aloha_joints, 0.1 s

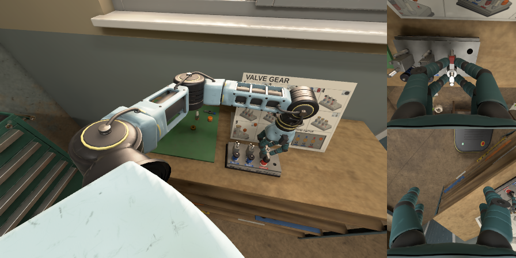R joints -5 135 22 118 -44 80 125, 376 -263 304, 0 0 -100, 0 100 0, 112, tips 19 -66 131, 19 66 131, -19 66 131, -19 -66 131. L joints 78 30 -80 88 -101 93 8, 507 107 100, 0 0 -100, 65 -76 0, 6, tips 19 12 131, 19 -11 131, -19 -11 132, -19 13 131. Torso joints 690. Base. Head 51 50. Camera 102 59 565, 40 50 -77, 78 -63 0
[1.359, 0.522, -1.402, 1.543, -1.756, 1.621, 0.141, 0.05, 0.019, 0.012, 0.131, 0.019, -0.011, 0.131, -0.019, -0.011, 0.132, -0.019, 0.013, 0.131, -0.089, 2.358, 0.390, 2.059, -0.767, 1.401, 2.186, 1.00, 0.019, -0.066, 0.131, 0.019, 0.066, 0.131, -0.019, 0.066, 0.131, -0.019, -0.066, 0.131, 0.690, 0.000, 0.000, 0.000, 0.889, 0.875]

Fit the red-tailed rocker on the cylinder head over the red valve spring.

[1.358, 0.523, -1.402, 1.541, -1.757, 1.619, 0.139, 0.00, 0.019, 0.009, 0.129, 0.019, -0.005, 0.129, -0.019, -0.004, 0.129, -0.019, 0.006, 0.128, -0.089, 2.358, 0.390, 2.060, -0.767, 1.401, 2.186, 1.00, 0.019, -0.066, 0.131, 0.019, 0.066, 0.131, -0.019, 0.066, 0.131, -0.019, -0.066, 0.131, 0.690, 0.000, 0.000, 0.000, 0.888, 0.875]
